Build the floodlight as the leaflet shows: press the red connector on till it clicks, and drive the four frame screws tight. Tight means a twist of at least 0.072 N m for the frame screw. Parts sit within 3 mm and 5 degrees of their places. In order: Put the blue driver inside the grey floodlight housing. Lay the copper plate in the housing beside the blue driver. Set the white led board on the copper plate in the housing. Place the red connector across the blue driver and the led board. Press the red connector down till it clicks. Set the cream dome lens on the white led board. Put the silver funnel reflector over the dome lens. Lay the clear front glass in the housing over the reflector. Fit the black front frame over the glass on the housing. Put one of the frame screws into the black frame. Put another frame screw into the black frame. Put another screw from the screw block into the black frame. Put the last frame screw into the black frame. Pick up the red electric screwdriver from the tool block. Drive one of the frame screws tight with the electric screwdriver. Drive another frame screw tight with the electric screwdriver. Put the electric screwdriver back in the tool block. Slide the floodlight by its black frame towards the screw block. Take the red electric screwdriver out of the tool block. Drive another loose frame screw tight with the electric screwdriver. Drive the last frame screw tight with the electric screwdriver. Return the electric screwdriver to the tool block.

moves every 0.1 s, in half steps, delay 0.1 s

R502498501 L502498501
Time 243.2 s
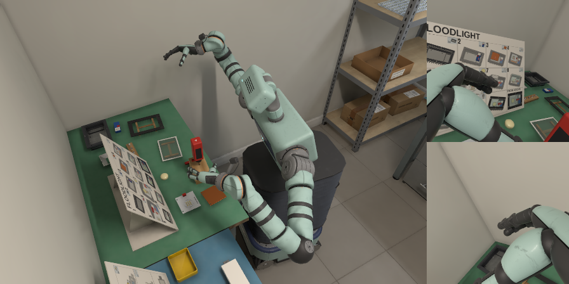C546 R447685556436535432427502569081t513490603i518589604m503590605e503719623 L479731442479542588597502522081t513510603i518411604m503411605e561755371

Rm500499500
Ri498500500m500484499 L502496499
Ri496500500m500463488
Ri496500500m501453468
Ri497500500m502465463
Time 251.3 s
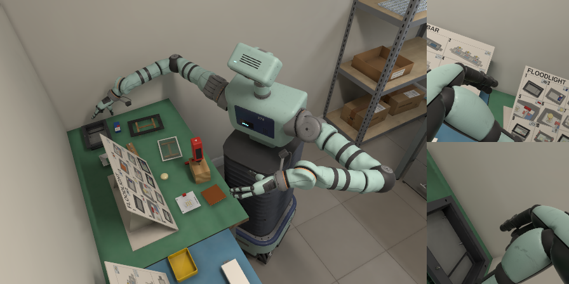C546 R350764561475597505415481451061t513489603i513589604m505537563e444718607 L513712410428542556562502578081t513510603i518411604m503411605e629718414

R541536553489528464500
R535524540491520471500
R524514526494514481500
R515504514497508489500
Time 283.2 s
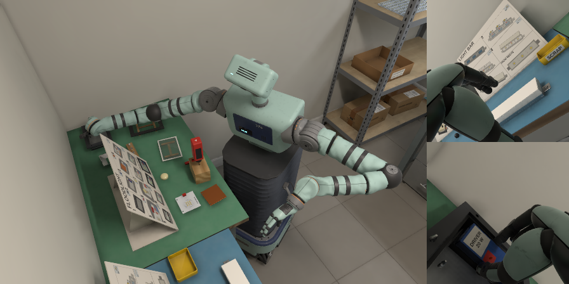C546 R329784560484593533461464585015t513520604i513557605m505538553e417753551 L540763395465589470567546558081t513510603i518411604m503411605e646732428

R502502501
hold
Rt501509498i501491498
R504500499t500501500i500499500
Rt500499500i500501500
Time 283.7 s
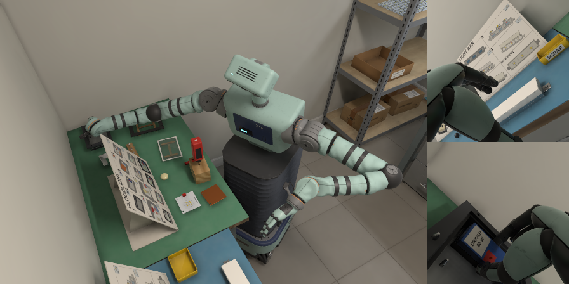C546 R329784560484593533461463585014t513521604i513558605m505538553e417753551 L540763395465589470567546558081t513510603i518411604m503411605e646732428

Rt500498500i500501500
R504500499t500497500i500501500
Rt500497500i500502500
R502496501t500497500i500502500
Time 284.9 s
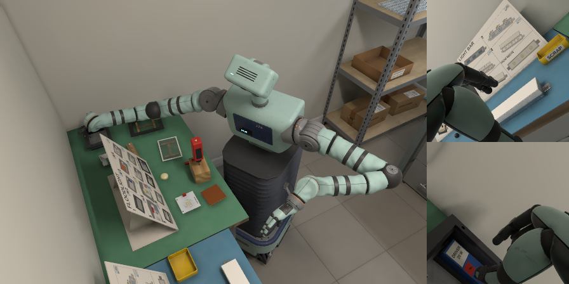C546 R330776560484593533461464585021t513516604i513562605m505536558e416750553 L540763395465589470567546558081t513510603i518411604m503411605e646732428

hold
hold
Rt500499500i500502500
Rt500489501i500513499m499503509
Rt499472498i502530494m498520528
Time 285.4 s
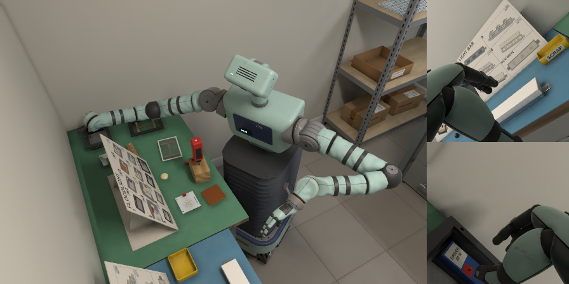C546 R330776560484593533461464585020t513517605i513563605m505536562e416750553 L540763395465589470567546558081t513510603i518411604m503411605e646732428

Rt498462491i504537490m498552533
Rt499465485i505531488m499563520
Rt501477486i503520489m500555500
hold
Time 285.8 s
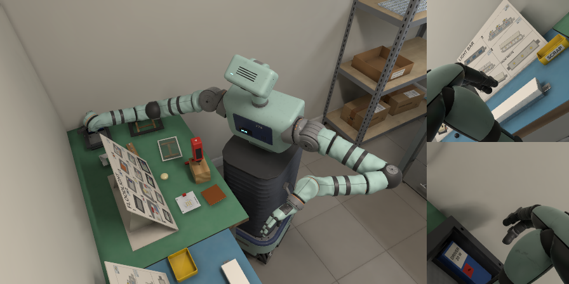C546 R330776560484593533461464585081t511480598i516601597m503581599e416750553 L540763395465589470567546558081t513510603i518411604m503411605e646732428

hold
Rt500499498
R502490501m500501499 L502492501
R502476501499500502500e505492482 L503476503e499504502
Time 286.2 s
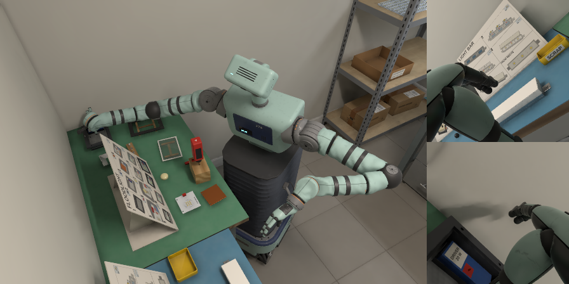C546 R330776560484593533461464585081t513469590i517610590m503610591e416750553 L540763395465589470567546558081t513510603i518411604m503411605e646732428

R504458501e509478468 L505458503e500500508
R507446502e511458466 L505448503499500502500e498486509
R505448503e508450464 L505448503e497480505
R502454499e507446467 L502454501e495480504
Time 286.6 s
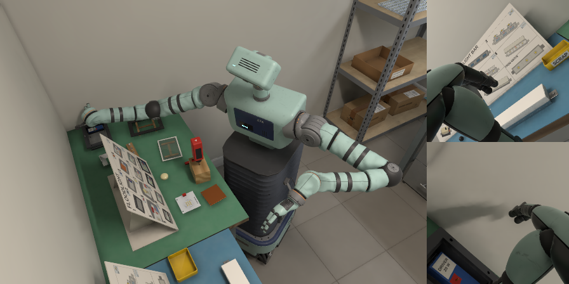C546 R330767560483593532461464585081t512469589i517610590m503611591e418745548 L540755395464588470567547558081t513510603i518411604m503411605e646730429

R501466498e506446471 L499466498502500499500e493486504
R501482498502500499500e505460474 L501482498e493498504
R502496499e503484480 L502496499501500498500e496506501
hold
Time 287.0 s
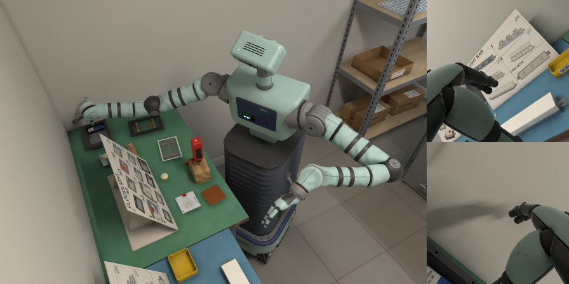C546 R330760560484593532461464585081t512469589i517610590m503611591e419734542 L540748395464589470567547558081t513510603i518411604m503411605e645727431

hold
R502494501
hold
B498501501
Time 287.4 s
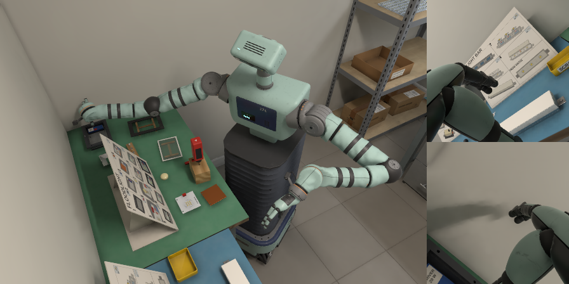C546 R329761559484593532461464585081t512469589i517610590m503611591e420734541 L540748395465589471568545558081t513510603i518411604m503411605e645728431

B493506503
B486514506
B478521510
B470528513
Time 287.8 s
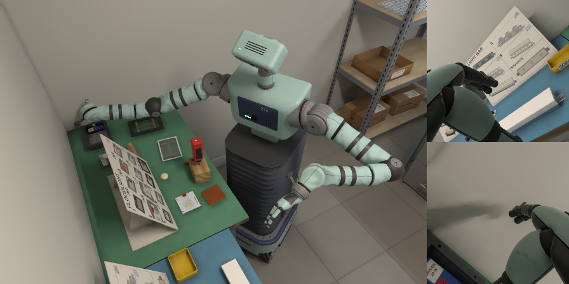C546 R332762558484593532460464584081t512469589i517610590m503611591e424735541 L544748396466589470567545559081t513510603i518411604m503411605e650727433

B463534516
B458538518
B455541519
B453543520
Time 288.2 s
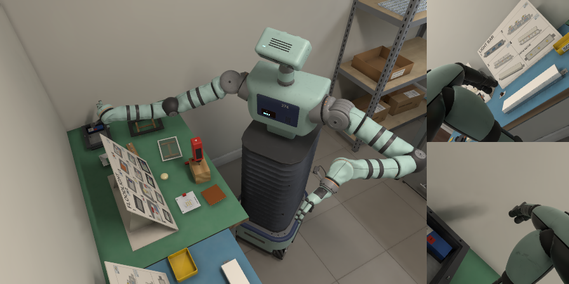C546 R353760553482593531456464582081t512469589i517610590m503611591e444735540 L573748401467589469564546562081t513510603i518411604m503411605e676727443

B453543521
B453542521
B455540519
B459537517
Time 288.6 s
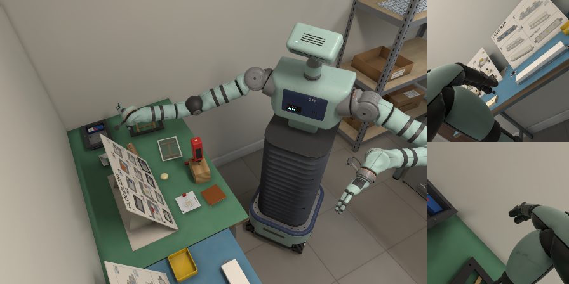C546 R380760547480593530451464579081t512469589i517610590m503611591e471735540 L608748409469589467560546566081t513510603i518411604m503411605e708728458

B465533516
B471527513
L496498499500500500500 B478520510
B486513506
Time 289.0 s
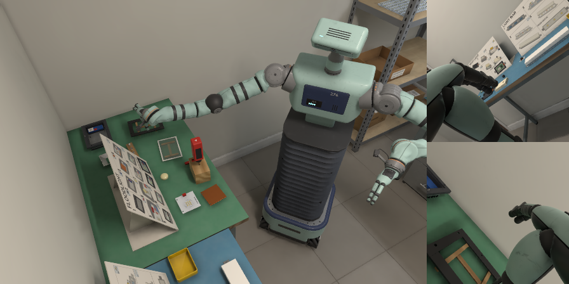C546 R402760544478593529447463577081t512469589i517610590m503611591e494734541 L638748418470589465556546569081t513510603i518411604m503411605e735728472

B494506502
hold
hold
hold
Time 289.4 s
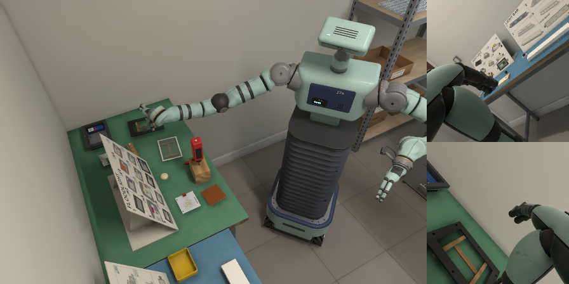C546 R405760544478593529447464576081t512469589i517610590m503611591e497734542 L642748420471589465556546569081t513510603i518411604m503411605e738728473

hold
hold
hold
hold
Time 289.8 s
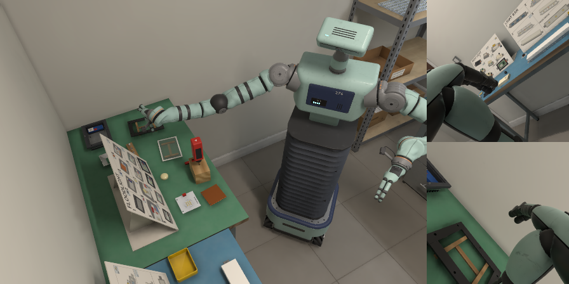C546 R405760544478593529447464576081t512469589i517610590m503611591e496735542 L641748420471589465556546569081t513510603i518411604m503411605e738728474

hold
R527492498496500501500t500504505i500493505m500495504
R555484496492500502500t500510508i500488509m500489508
R579480497488502502500t500511508i500487509m500488509
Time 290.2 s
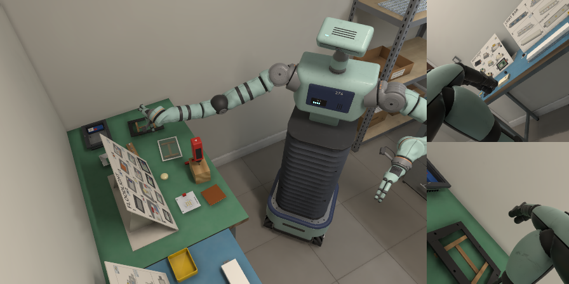C546 R407760543478593528447465577081t512470590i517609591m503610592e498738543 L641748420471589465556546569081t513510603i518411604m503411605e738728474

R597476496486504502500t500509506i500487508m500488508
R607476495484504503500i500488507m500488507
R609476495484504503500t500503502i500489505m500488505
R608476493485504500500t500504502i500491503m500488503e560548463
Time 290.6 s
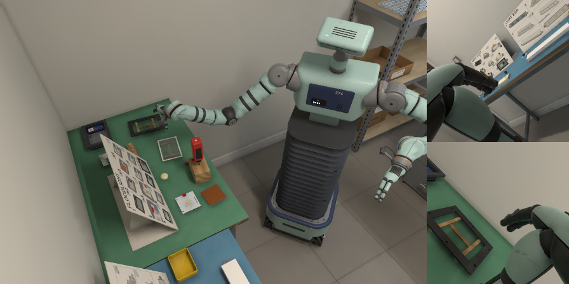C546 R426756541475595517448472581081t512481599i517593602m503595603e509757542 L641748420471589465556546569081t513510603i518411604m503411605e738728474

R610478490487502500500t500506503i500497501m500496501e559538459
R607478483487500500500t500508503i500497500m500496500e561530453
R605478473490498501500t500509503
R601480461496496499500t500501500i500497501m500499500
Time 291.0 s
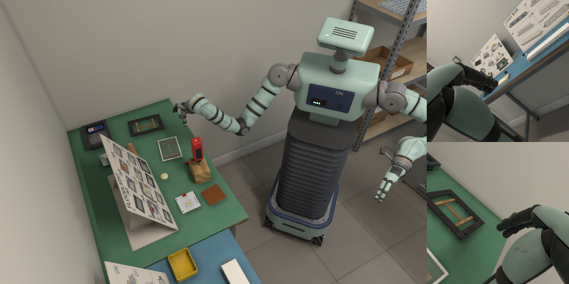C546 R450751538473596506449480583081t512488602i517585605m503585605e523767534 L641748420471589465556546569081t513510603i518411604m503411605e738728474

R596484452498492499500t500505501i500494501m500497500
R591486442502488499500t500500501i501500500m500499500
R584486431506484498500t500499501
R575490423510482499500t500501501i500503499
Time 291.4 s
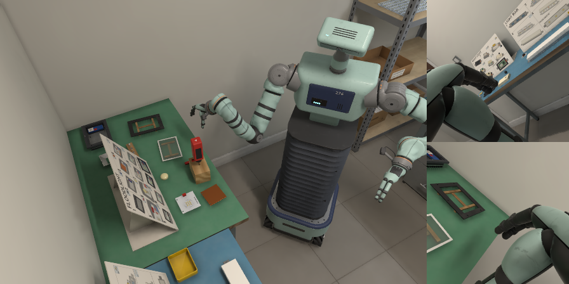C546 R472748528471596502443481580075t512493604i518580606m504582605e538770524 L641748420471589465556546569081t513510603i518411604m503411605e738728474

R569494415513480500500t500504501
R560496407515476500500
R552496403518474499500
R547500400520474498500e521490481
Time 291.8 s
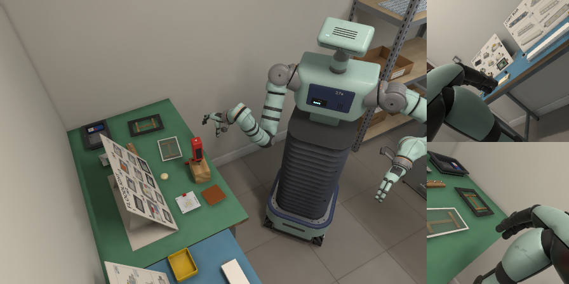C546 R487746509470595507431474568075t512495605i518582605m504582605e551771518 L641748420471589465556546569081t513510603i518411604m503411605e738728474

R543504400518476497500e509488483
R536508397513480496500e507482473
R529514395511484495500e506474465
R516528399505494490500e504464459
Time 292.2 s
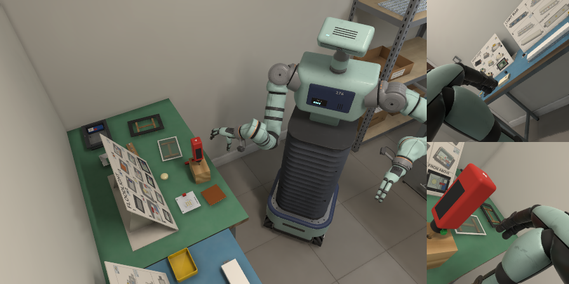C546 R497748486469594515421466551074t512496605i518583605m504582605e554768513 L641748420471589465556546569081t513510603i518411604m503411605e738728474

R501538406498506486500e499454454
R482542426489516484500e489452455
R469544447482524482500e484452461
R464544465480528483500
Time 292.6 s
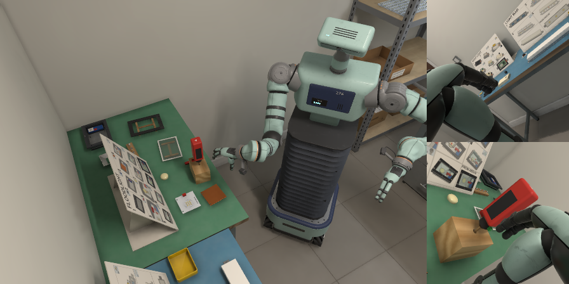C546 R497757465481597516421475556074t512496605i518583605m504582605e553756501 L641748419471589465556546569081t513510603i518411604m503411605e738728474

R463542475481530485500
R463540480479530485500e481452472
R465540479479528485500e474452474
R467542481481526487500
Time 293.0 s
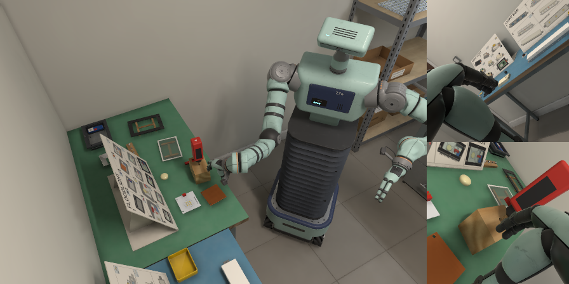C546 R489768458496600505435493575074t512496605i518583605m504582605e548746496 L641748420471589465556546569081t513510603i518411604m503411605e738728474

R470546484485524490500
R481544491489514493500
R493538498495506497500
R498520501
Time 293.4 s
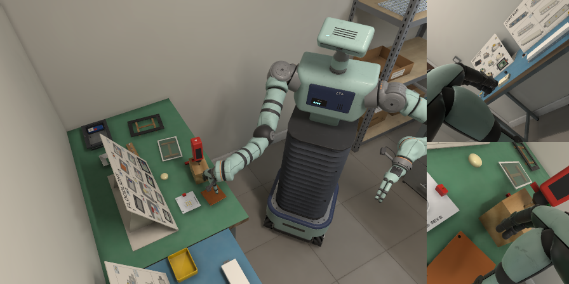C546 R484777455503600497446504584074t512496605i518583605m504582605e542742495 L641748419471589465556546569081t513510603i518411604m503411605e738728474

R501504502
hold
hold
R504518505498500499500
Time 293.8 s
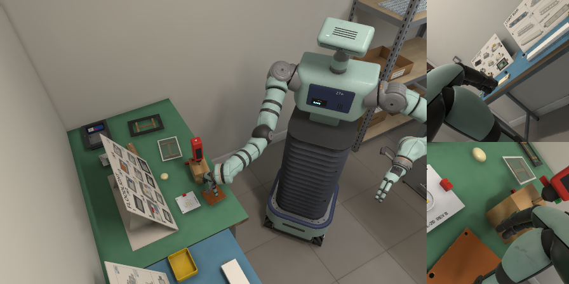C546 R484780454502600496447504584074t512496605i518583605m504582605e542742495 L641748420471589465556546569081t513510603i518411604m503411605e738728474

R506536507495498497500
R506532507495498497500
R504524505
R504516501498500499500
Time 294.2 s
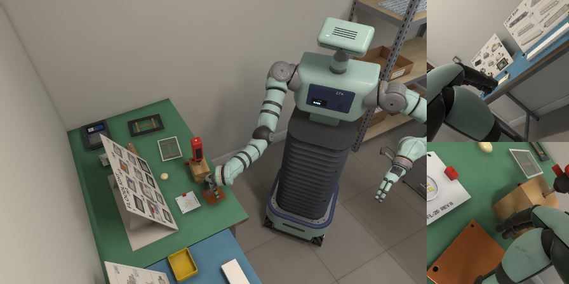C546 R485786455504600494446507584074t512496605i518583605m504582605e543746497 L641748420471589465556546569081t513510603i518411604m503411605e738728474

R503510497
R507504494500500500500
R508498491501500502500
R508498491502500501500
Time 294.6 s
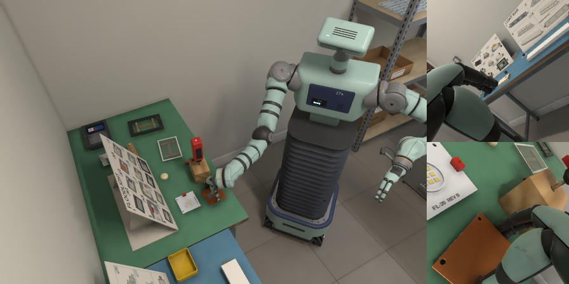C546 R486789454504600493446508584074t512496605i518583605m504583605e542746497 L641748420471589465556546569081t513510603i518411604m503411605e738728474

R504500493505500503500t501500499
R503502497511500507500
R504502499514500511500
R502500499513500509500
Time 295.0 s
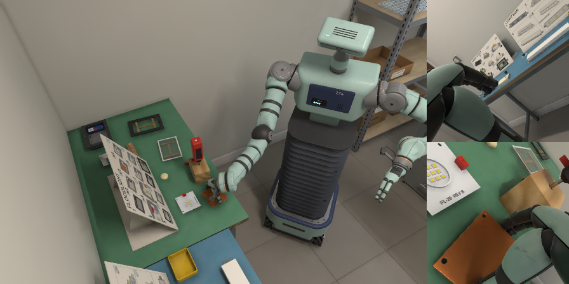C546 R488789452500600500446500584074t512496604i518583605m504583605e541740495 L641748420471589465556546569081t513510603i518411604m503411605e738728474

R501498502512500507500t501501500
hold
Rt501501501
R500500506
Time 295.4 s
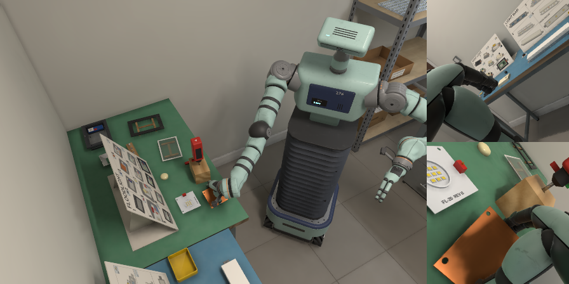C546 R488789451496600507446492584075t512495604i518583605m504583605e538735493 L642748420471589465556546569081t513510603i518411604m503411605e738728474

Rt500508501i500494500m500495500
R500500506t500507500
Ri500494500m500495500
Rt501507500i500500501m500495500
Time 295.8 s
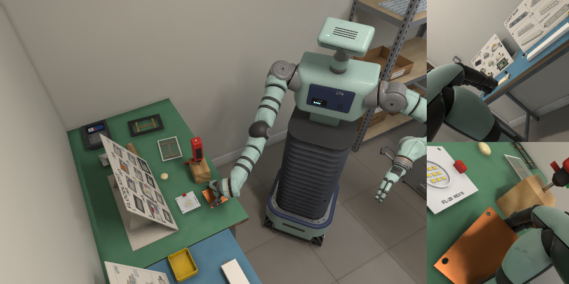C546 R488789451496600506446493584070t512496604i517579605m504579605e538735493 L641748420471589465556546569081t513510603i518411604m503411605e738728474

Rt501508500m500495500
Rm500495500
Rt501503501i500499500m500495500
Ri501500500m500495500
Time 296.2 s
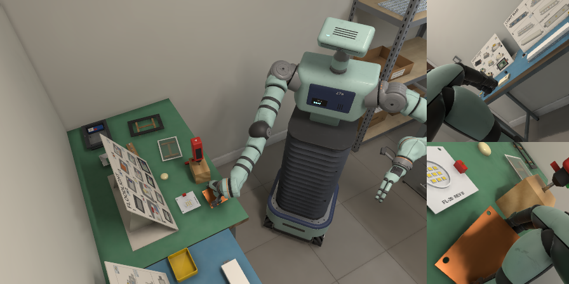C546 R488789451496600506446493584065t512499604i518581605m504573605e538735493 L642748420471589465556546569081t513510603i518411604m503411605e738728474

Rm500495500
Rt501507501i500498501m500499500
Rt501514501i499493501m500499500
Rt501521500i499489501m500497499
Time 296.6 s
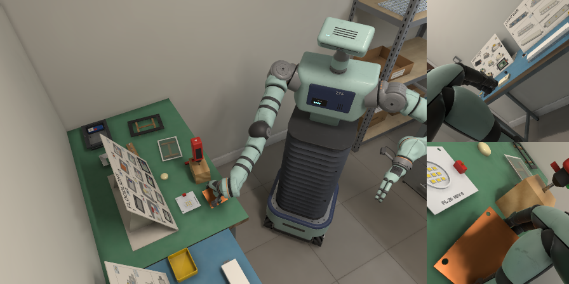C546 R488789451496600506446493584065t512498604i518580606m504570605e538735494 L641748420471589465556546569081t513510603i518411604m503411605e738728474

Rt501521500i499489500m500496499
Rt501520500m500496499
Rt502520499i500491500m500496500
R500504508502500501500i500492500m500496500
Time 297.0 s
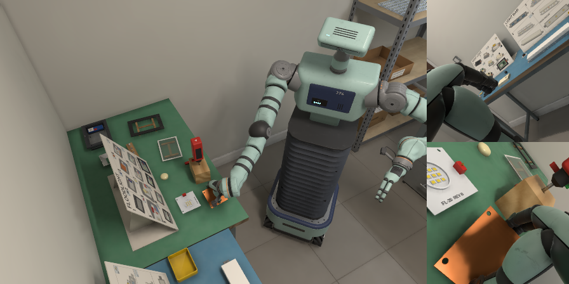C546 R488789451496600506446493584055t512502604i517574606m504566604e538735493 L642748420471589465556546569081t513510603i518411604m503411605e738728474

Rt502520499i500492500m500496500
Rt502520499i500491500m500496500
hold
R498506509500500500500
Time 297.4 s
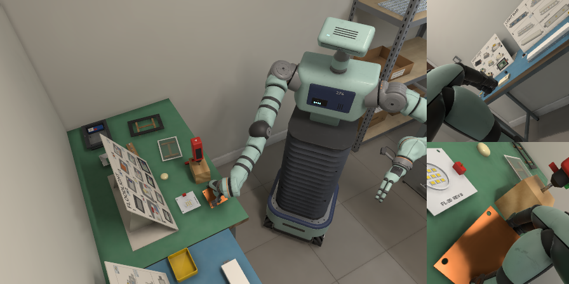C546 R488789451496600506446493584051t512504604i518572605m504564605e538734493 L642748420471589465556546569081t513510603i518411604m503411605e738728474

R499504511499500498500
R499504511498500499500t502521498i500492500m500497499
R498504513497500497500t502521498i500492500m500496499
R498502513497500497500
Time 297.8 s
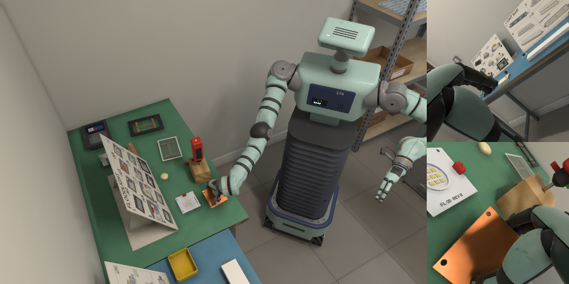C546 R487788451497600503446496584047t512506605i518570605m504562605e539738494 L642748420471589465556546569081t513510603i518411604m503411605e738728474

R498502513497500497500t502520497i500492499m500496499
R496502514497500497500t502521497i500492499m500496500
R496502514497500497500i500492499m500496500
R497502511498500499500t502520497m500496500
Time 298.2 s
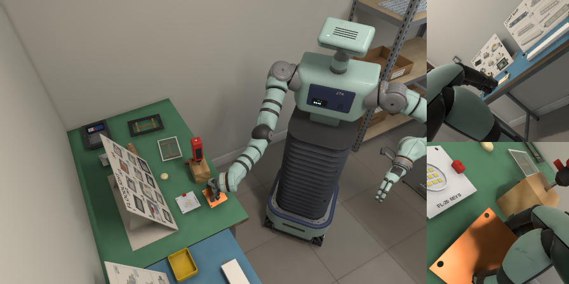C546 R487788452501600499446502584037t512511604i518564605m504558604e541742495 L642748419471589465556546569081t513510603i518411604m503411605e738728474

R497502509498500499500t501516498i499497500m500498500
R497500509497500497500t500509499i500501500m500501500
R497500509497500497500
R498498509497500497500
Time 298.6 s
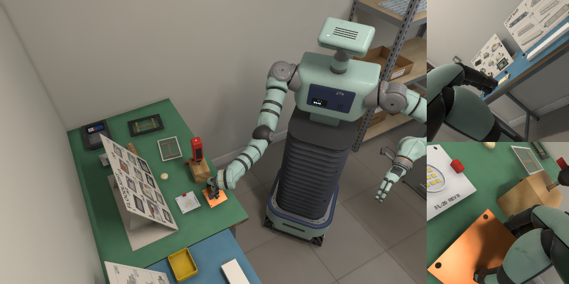C546 R487788453503600495446506584033t512514604i518562605m504556604e542744496 L642748420471589465556546569081t513510603i518411604m503411605e738728474

R500498506498500499500t501506500i500499500m500499500
Rt501507500i500497500m500497500
hold
R499498502500500500500
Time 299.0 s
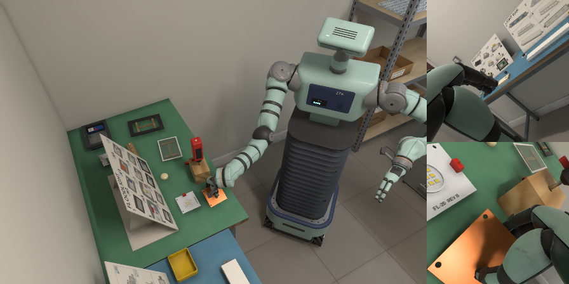C546 R487787453505600493447509584031t512515604i518563605m504556604e543745497 L641748420471589465556546569081t513510603i518411604m503411605e738728474

R499498502
R501496504498500499500
R501492504493500496500
R501490502490500495500t500507499i499496500m500497500
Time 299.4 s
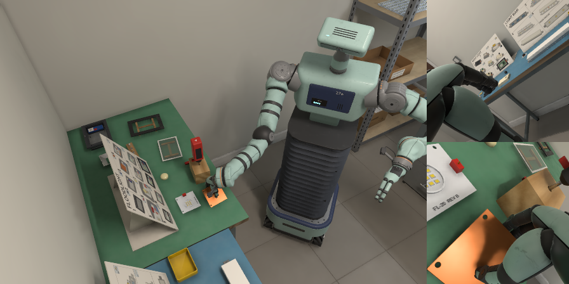C546 R487787453506599491447511584029t513517605i518562605m504555604e543746497 L641748420471589465556546569081t513510603i518411604m503411605e738728474

R499490502493500496500t500507499i499495500m500496500
R499492504494500495500t500507499i500494499m500495499
R501492504494500495500t500507499i500494499m500495499
R501490504493500496500t500508498i500494498m500494498
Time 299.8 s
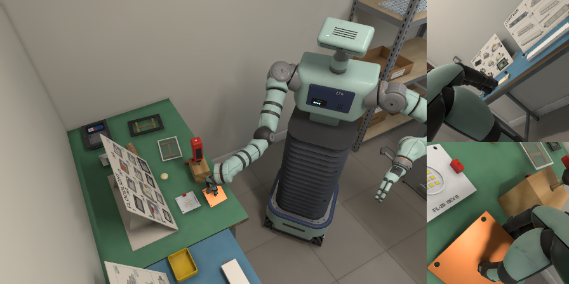C546 R487786453509599486447517583019t513523604i517558605m504552604e544746497 L641748420471589465556546569081t513510603i518411604m503411605e738728474

R499490504493500496500t500508498i500494499m500494498
R499490502493500496500t500508498i500495499m500494498
R499490502493500496500t500509498i500496499m500494498
R499488504492500494500t500509498i500496499m500494498
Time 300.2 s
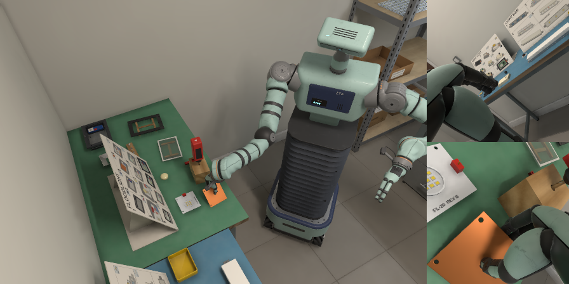C546 R487784453513597479448525582009t513528603i518552604m503547603e545747497 L641748420471589465556546569081t513510603i518411604m503411605e738728474

R499488504489500493500t500509497i500495498m500495498
R501486502487500491500t500509498i500494499m500495499
R501486502487500491500t500506498i500495499m500497499
R502484499485500492500m501497499
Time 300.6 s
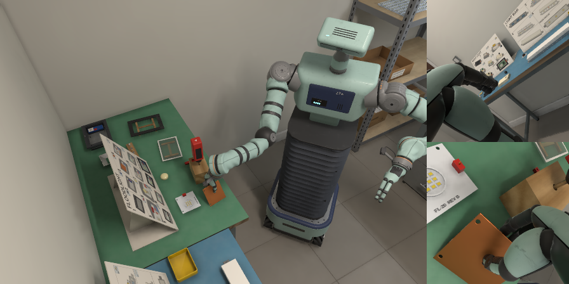C546 R487782453518594472449533580003t513531603i518551603m503544603e545747497 L641748420471589465556546569081t513510603i518411604m503411605e738728474

R503482497487500491500t501508498i499494499m501495499
R503482497489500493500t501509497i499494498m501495498
R502480499490500495500
R502476499492500494500t501511497i500493498m500495498
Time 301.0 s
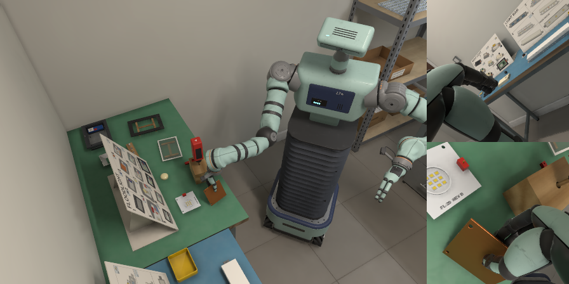C546 R488778452524589462452545575002t513531603i517549604m504542603e546745496 L641748420471589465556546569081t513510603i518411604m503411605e738728474

R501474502492500494500
R499476504
R501486504498500499500t501512495i499492497m500494497
R501494502
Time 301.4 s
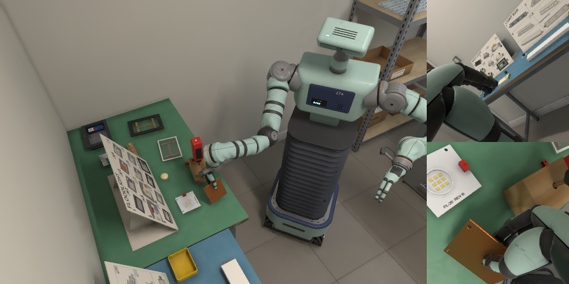C546 R488774451527587458453550573002t513531604i518549604m504542604e547743494 L641748420471589465556546569081t513510603i518411604m503411605e738728474

hold
hold
hold
hold
